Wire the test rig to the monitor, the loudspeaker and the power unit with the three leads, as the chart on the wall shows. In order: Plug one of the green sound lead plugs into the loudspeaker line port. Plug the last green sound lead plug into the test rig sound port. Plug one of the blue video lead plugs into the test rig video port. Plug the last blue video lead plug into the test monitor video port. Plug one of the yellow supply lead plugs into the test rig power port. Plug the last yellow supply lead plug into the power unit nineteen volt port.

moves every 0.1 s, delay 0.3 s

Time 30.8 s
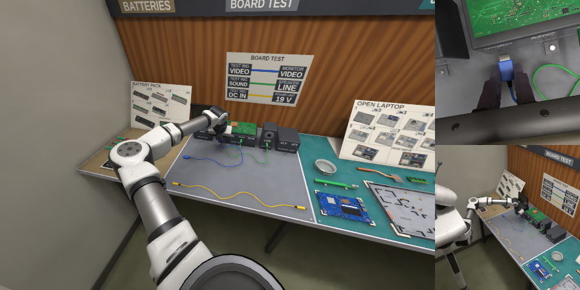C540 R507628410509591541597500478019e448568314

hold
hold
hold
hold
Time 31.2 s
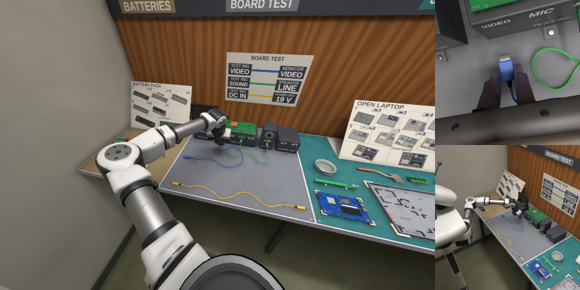C540 R506628406509591541598500478019e445567311

R502500508502500500500
R504500516505500499500
R506500520506500498500
R505500518506500499500
R503499514504500499500
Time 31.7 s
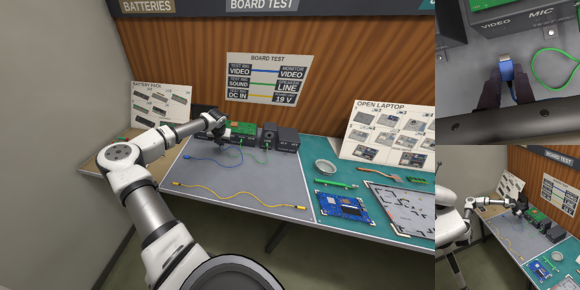C540 R506628408509590543598500478019e446567312

R503500510
R501500507501500500500
R501500507
R501500508
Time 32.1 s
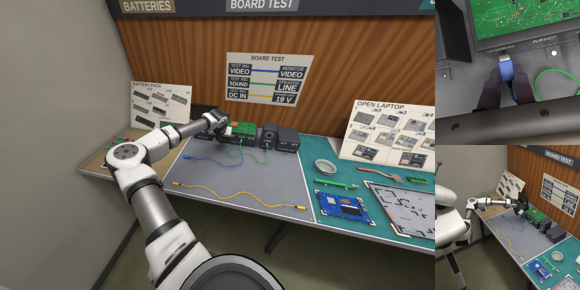C540 R508628414511587549598500478019e448569314

hold
hold
R500500503
R499500498
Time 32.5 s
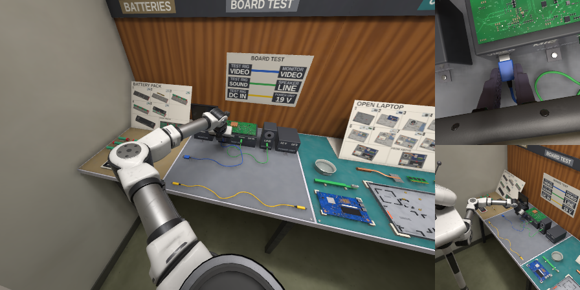C540 R508628415510587547598500478019e449569315

R499499498
hold
R501499502
R502500505
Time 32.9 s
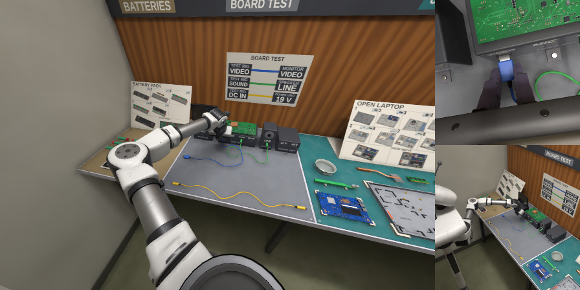C540 R508628414510586549598501478019e447569313

R502500506
R502500508
hold
hold
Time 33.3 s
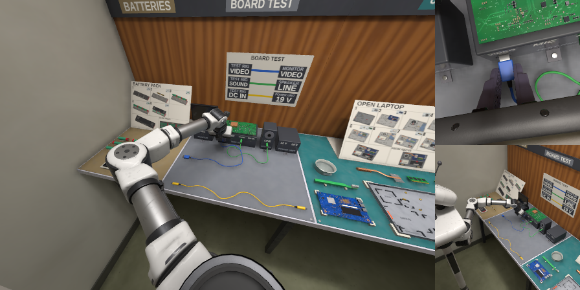C540 R508627415510587548598501478019e448569314

R500500503
R499500498
R499502498
R500503498
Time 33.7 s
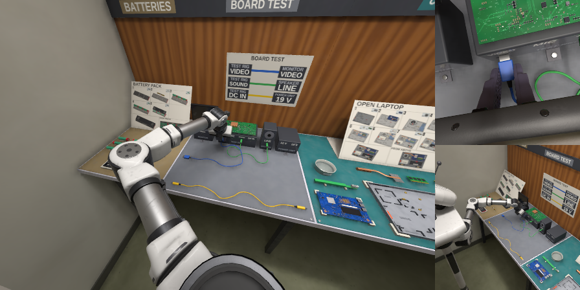C540 R508627415510587547598501478019e448569314

R501502502
R502501505
R501500506
R501499506
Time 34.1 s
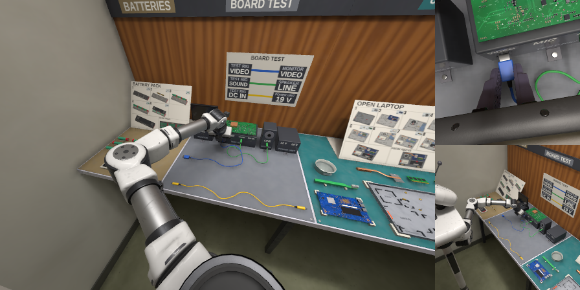C540 R508628414511586549598501478019e447569313

hold
R501500505
hold
hold
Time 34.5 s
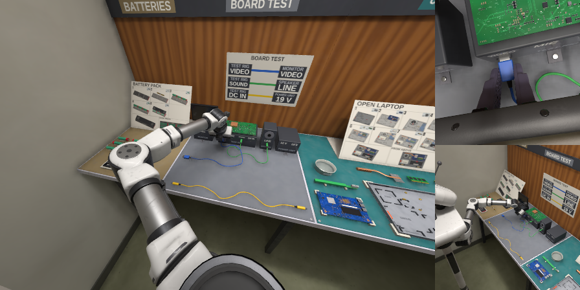C540 R508628415510587548598501478019e449569315

R502500507
R502500510
R503500512
R503500513
R503500511
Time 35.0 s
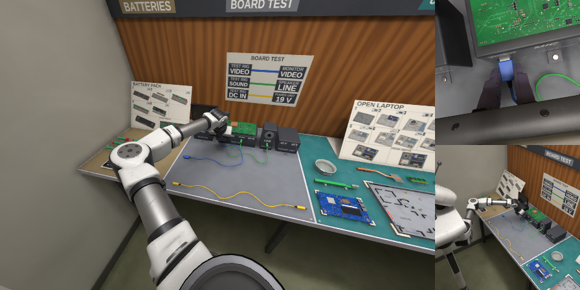C540 R508628416510587548598501478019e449569315

R502500509
R502500507
R501500504
R501500502
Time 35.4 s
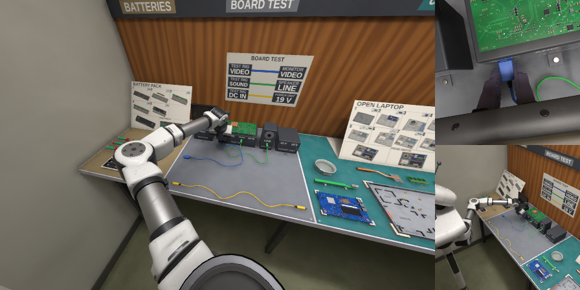C540 R508628417510588547598501478019e450570317

R500500501
R501500500
hold
hold
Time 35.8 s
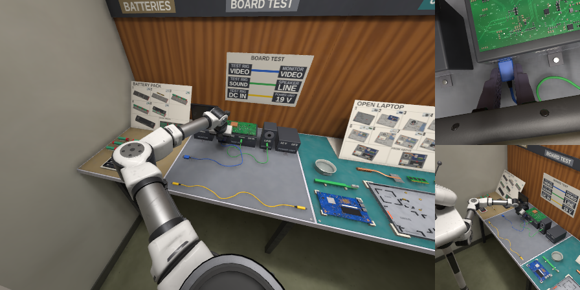C540 R508628417510587548598501478019e449570315

R501500504
R502500507
R503500510
R503500513
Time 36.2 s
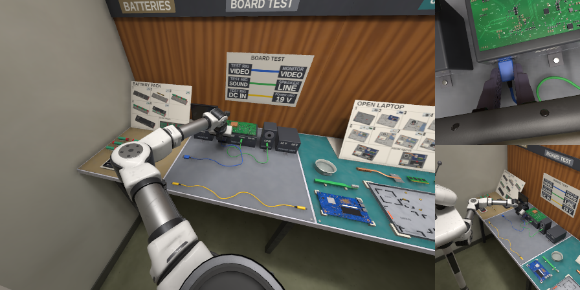C540 R508628417510587549598501478019e449570315

R503500513
R503500512
R502500509
R501500505
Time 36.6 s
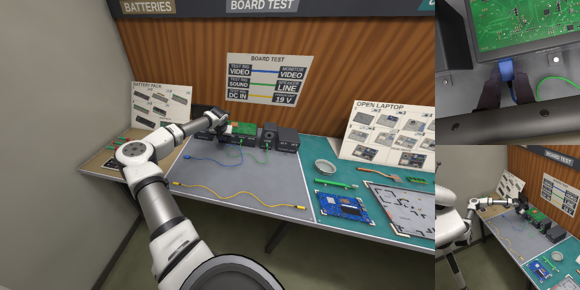C540 R508628417510588546598501478019e451570317

R501500502
R501500501
R501500501
hold
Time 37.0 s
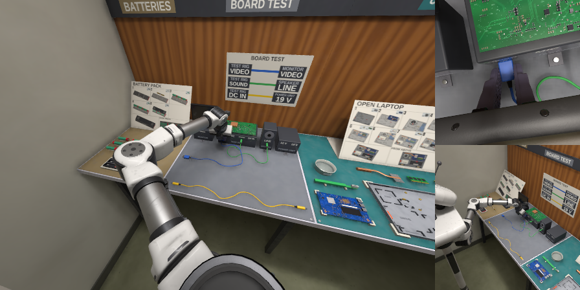C540 R508628417510587548598501478019e450569316

hold
R501500501501500500513
hold
hold
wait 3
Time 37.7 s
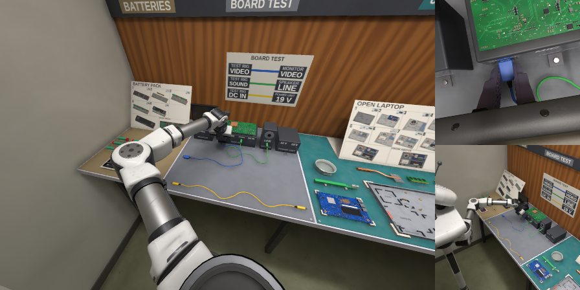C540 R508628417510587549598501478019e449570315

hold
hold
hold
hold
R499500500
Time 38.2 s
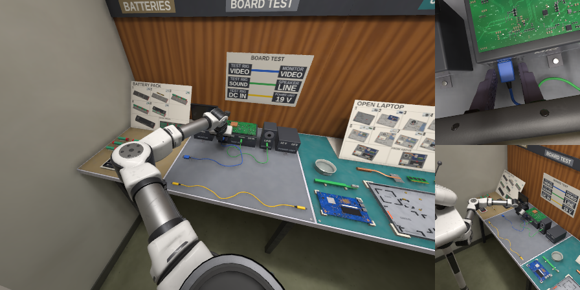C540 R508628417510586549598501478032e449570315

hold
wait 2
R498493494500499500500
R497484488500497500503
R493472480499489500500
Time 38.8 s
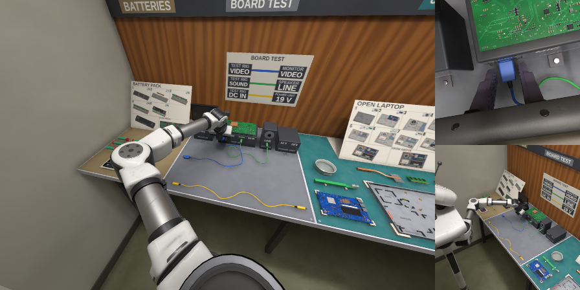C540 R508628417510586549598501478032e449570315

R491464475499481500507
R488459470498475500500
R485458468498473500504
R478461467498472500500e496470483
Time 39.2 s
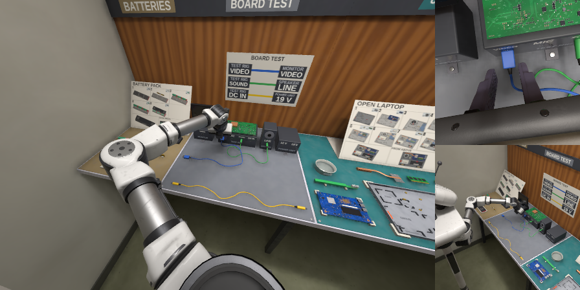C540 R506620411505587550599501488032e447565312

R470466468498472500504e490486483
R460475470498472500500e486493481
R453484474498472499500e485495480
R447492477498472499500e483505482
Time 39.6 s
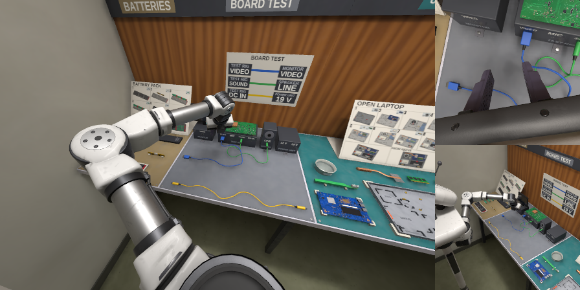C540 R499604398488588547597500526046e445551306

R445499480498472499500e483510483
R446507484498472499500e486508485
R450516487498472499500e490506489
R461530496499472500500e496512501
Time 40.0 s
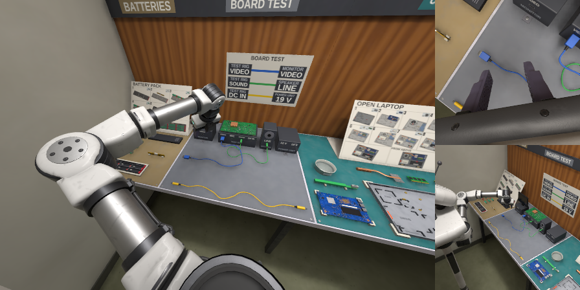C540 R477598386471589535576499564046e437552296

R475543504499473500500e505512513
R490548511499474499500e512516524
R499544513499476499500e515518527
R503535511500482499500
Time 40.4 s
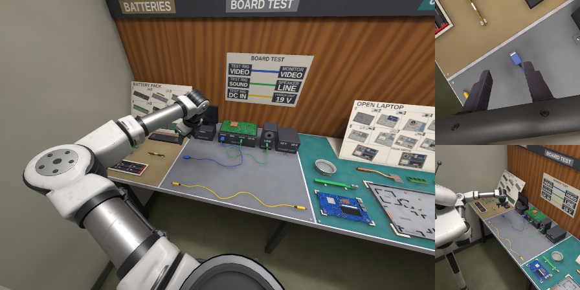C540 R462607383462590522550500587046e434554294

R503525508500489500500
R501512504
R501504502500499500500
hold
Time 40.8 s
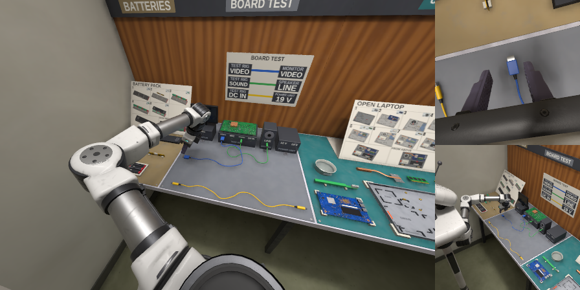C540 R461624388459591508520500598046e440562305

R500500500
R500501500500500500493
R500508500
R500516501501501500490
R500523501
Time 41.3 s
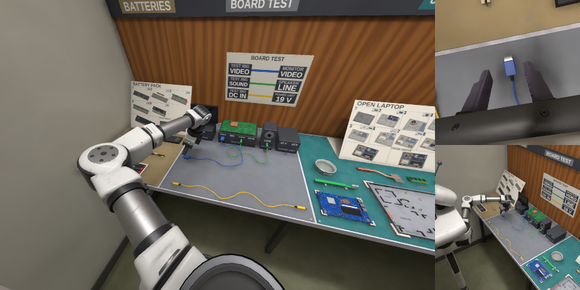C540 R461626388459591508519500598046e441563305

R500525500
R501521500
R501515500
hold
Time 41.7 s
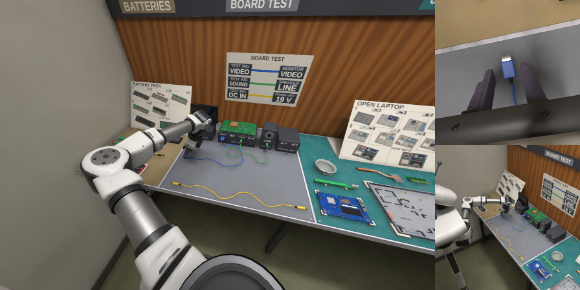C540 R461634389459591509520500598036e440567306

R500502500
hold
R500500500500500500464
hold
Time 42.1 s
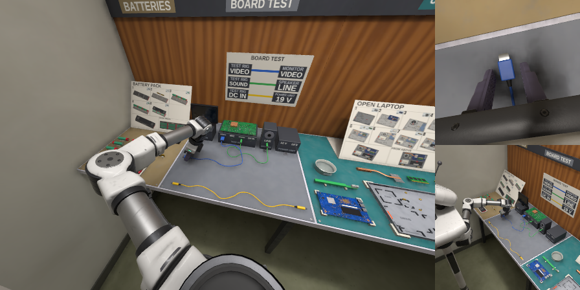C540 R461638388459591509520500598036e440569306

hold
hold
hold
hold
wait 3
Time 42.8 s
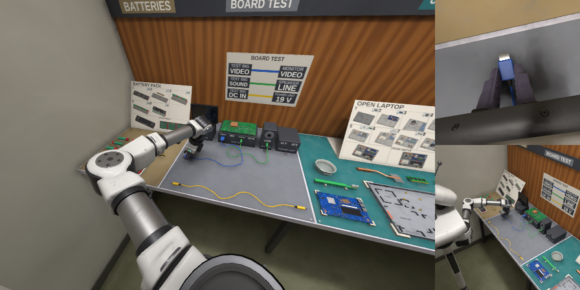C540 R461638388459591509520500598019e440569306

hold
R500494501500504500500
R501487502500509500500
R501482503500516500500
R502482504500523500500
R504482507500528500500
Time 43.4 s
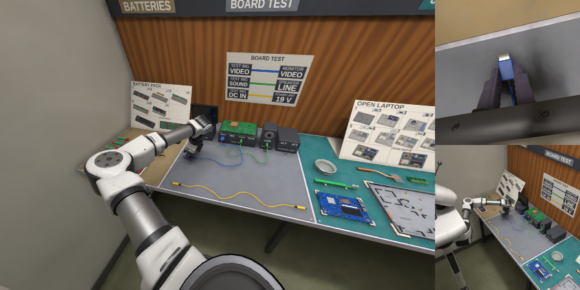C540 R461635389459591511526500597019e440568305

R506482510500529500500
R508484513500530500500
R509487515500530499500
R511491517500530499500
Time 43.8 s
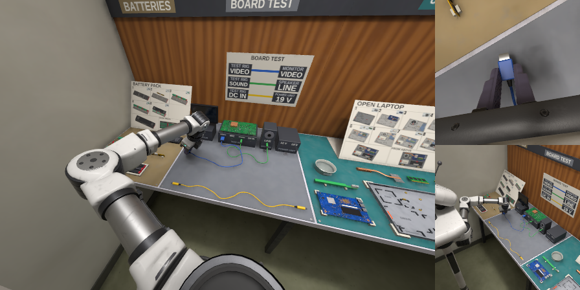C540 R463628392466591525558500581019e436563300

R512494519501530500500
R513498519501530500500
R513500519500530500500
R513502519500531500500
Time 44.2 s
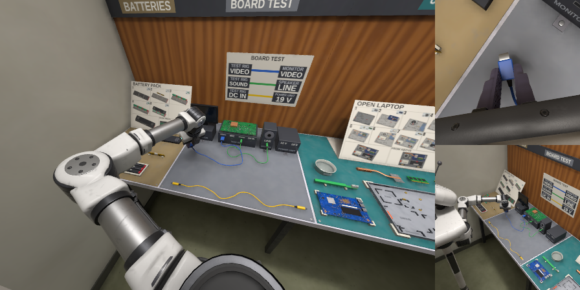C540 R466624398477591535584500554019e435563298

R512503519500530500500
R511505517500529499500
R510506516500527499500
R508508513501520500500
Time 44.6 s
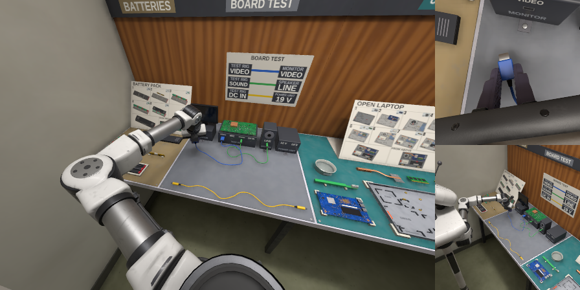C540 R472624406496591542600500509019e435568300

R505508509501513500500
R502505505500507500500
hold
hold
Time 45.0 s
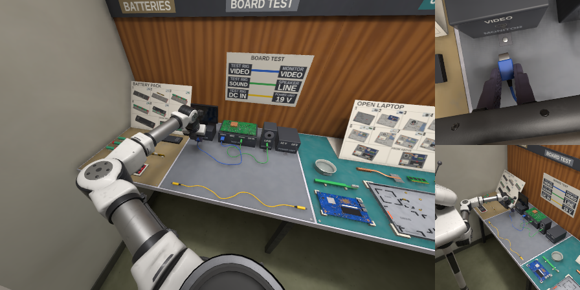C540 R475627412509590542598500480019e437574303

hold
R502500507
R503501515500501501500
R505501519
R504501518
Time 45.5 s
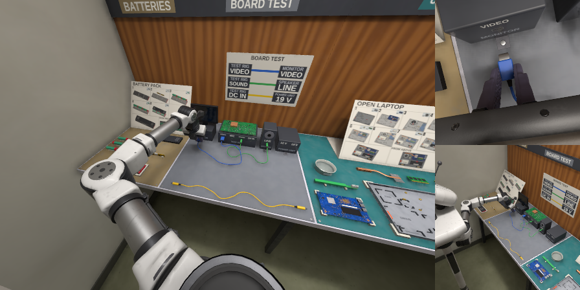C540 R475627413510591541597499477019e438574304

R503500514
R502500511
R502500509
R502500509
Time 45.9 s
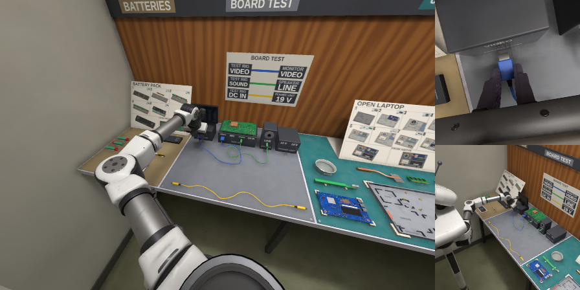C540 R477628419510591541597500476019e442575309

R503500511
R504500512
R503500510
R503500508
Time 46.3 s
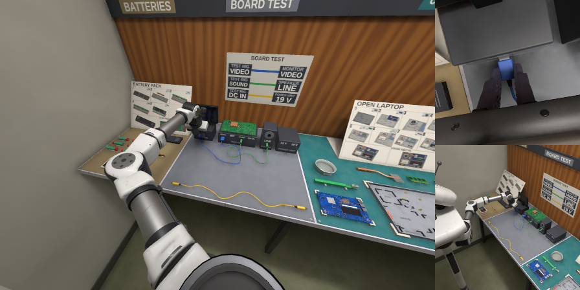C540 R477628422510591540597500476019e445575313

R502500506
R501500503
R501500501
R501500500
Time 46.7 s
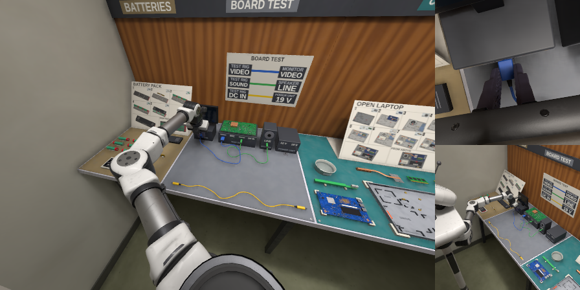C540 R477628423509592539597500477019e447575314

R501500500
hold
hold
R502500503
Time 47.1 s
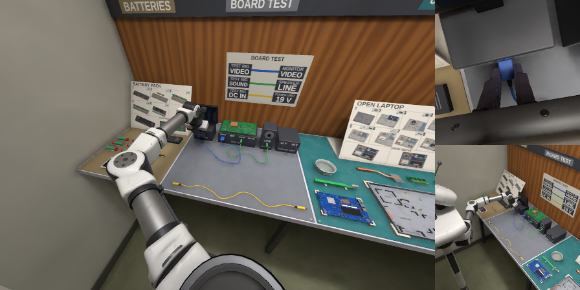C540 R477628423509591541597500477019e446575313

R502500506
R503500509
R504500512
hold
hold
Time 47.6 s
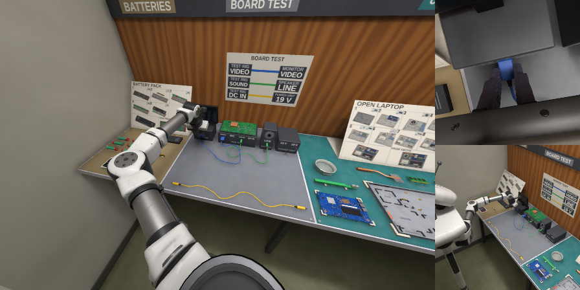C540 R477628423509591540597500477019e447575314

R502500508
R501500504
R501500502
R501500500
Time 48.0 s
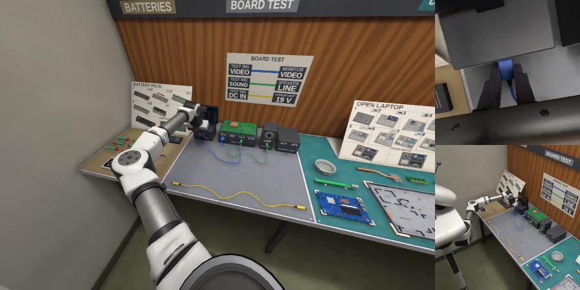C540 R477628424509592538597500477019e447575315

R501500500
hold
hold
R502500503
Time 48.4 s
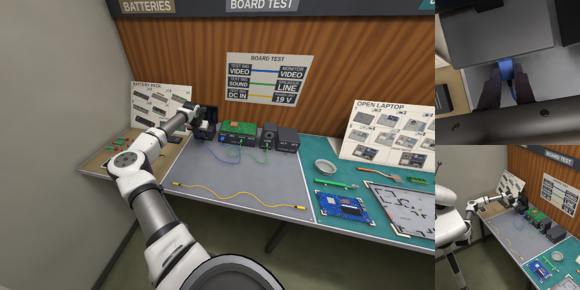C540 R477628423509591541597501477019e446575312

R502500505
R503500508
R503500510
R504500513
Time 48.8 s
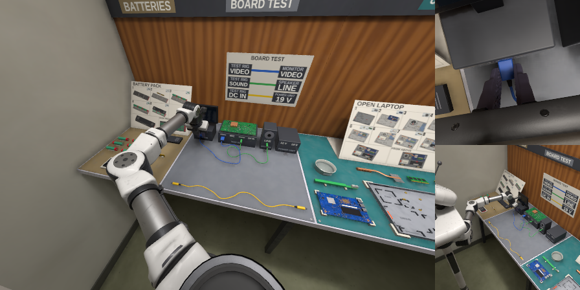C540 R477628423509591540597500477019e446575313

R504500515
hold
hold
R503500510
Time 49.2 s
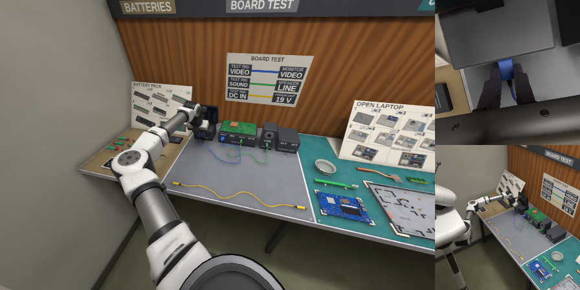C540 R477628424509592537597500477019e448575316

R502500505
R501500502
R501500500
R501500500
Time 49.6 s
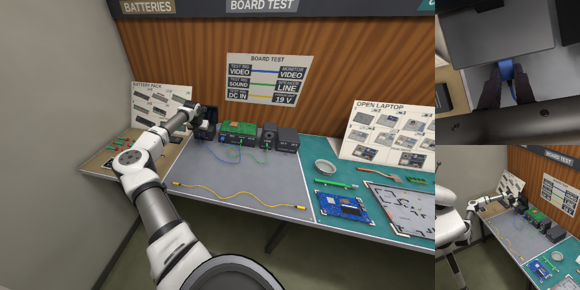C540 R477628423509592539597500477019e447575314

hold
hold
R501499500500501499513
hold
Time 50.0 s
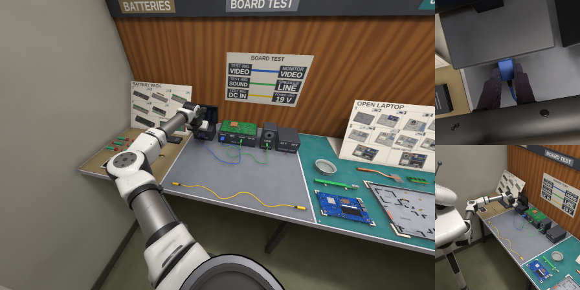C540 R477628423509591541597501477019e446575313

hold
hold
hold
hold
hold
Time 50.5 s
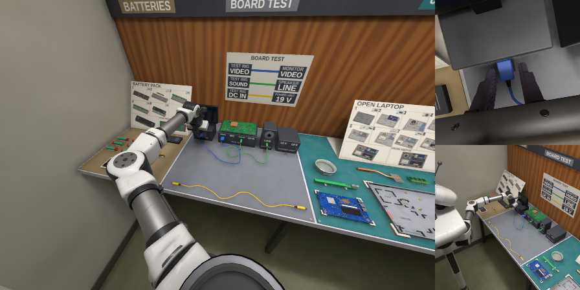C540 R478628423510591541597500476032e446575313

hold
R498492494500498501500
R496484487500495501503
R492475475500486500500
R489474466500477500500
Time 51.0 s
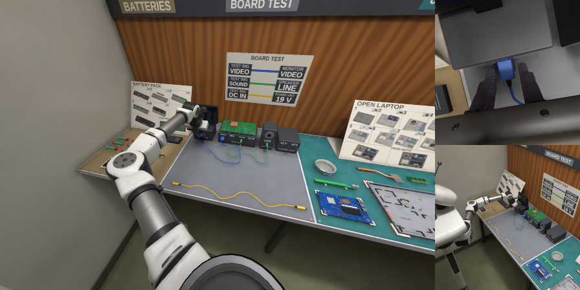C540 R477628423510591541597500476032e445575312

R486478457500471500500
R485485451500470500500
R483493447500469500500
R483498446500468500504e484483469
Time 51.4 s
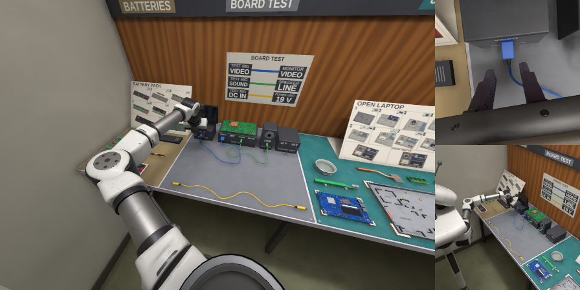C540 R474618412500591542600500500035e438565302

R483501446499468500500
R483501446499468500500
R483501445499468501500
R484501444499468501500
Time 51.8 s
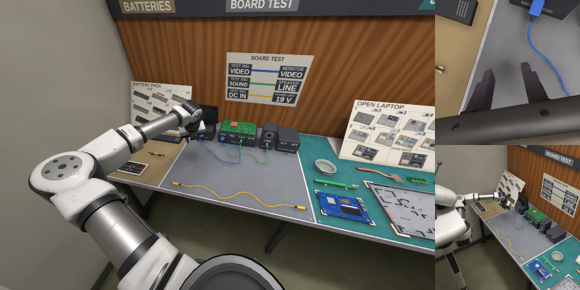C540 R469615393484590540593500537039e432558292

R484502444499469500500
R484505445500469500500
R486512450500469500500
R488519457499471500500
